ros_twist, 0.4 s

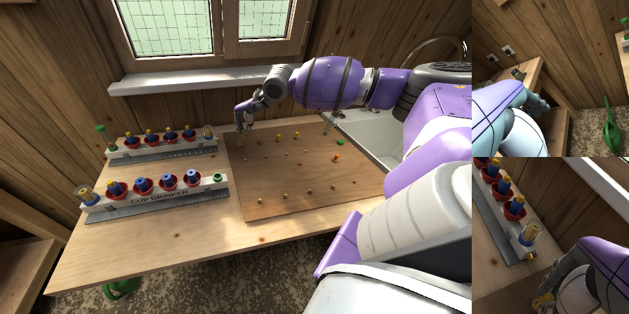R 495 -431 116, 0 -1 -100, 100 0 0, 6, tips 15 35 124, 25 55 126, 6 56 125, -10 41 57. L 399 361 341, 0 0 -100, -100 0 0, 96, tips 15 12 123, 21 -106 124, 4 -106 125, -13 -107 122. Base. Head -44 44. Camera 146 -57 476, 52 -50 -70, -69 -72 0

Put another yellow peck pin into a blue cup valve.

right_twist: {linear: {x: 0.028, y: 0.229, z: 0.053}, angular: {x: 0.01, y: 0.01, z: 0.00}}
right_gripper: {position: 0.000}
right_thumb: {thumb_x: 0.000, thumb_y: 0.005, thumb_z: -0.003}
right_index: {index_x: -0.001, index_y: -0.004, index_z: -0.003}
right_middle: {middle_x: 0.001, middle_y: -0.003, middle_z: -0.002}
right_ring: {ring_x: 0.000, ring_y: 0.000, ring_z: 0.000}
left_twist: {linear: {x: 0.000, y: 0.000, z: 0.000}, angular: {x: 0.00, y: 0.00, z: 0.00}}
left_gripper: {position: 0.096}
left_thumb: {thumb_x: 0.000, thumb_y: 0.000, thumb_z: 0.000}
left_index: {index_x: 0.000, index_y: 0.000, index_z: 0.000}
left_middle: {middle_x: 0.000, middle_y: 0.000, middle_z: 0.000}
left_ring: {ring_x: 0.000, ring_y: 0.000, ring_z: 0.000}
cmd_vel: {linear: {x: 0.000, y: 0.000}, angular: {z: 0.000}}
head: {pan: 0.00, tilt: 0.00}
